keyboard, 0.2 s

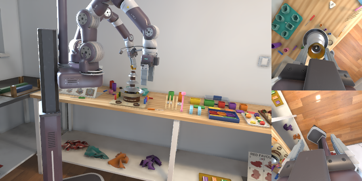R 68 201 967, 0 100 0, -35 0 -94, 94. L -2 231 1679, 24 97 7, 26 0 -97, 56. Base. Camera 1337, 1 25 97, 100 -6 0

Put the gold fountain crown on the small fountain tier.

L> a1 f6 s1 x4
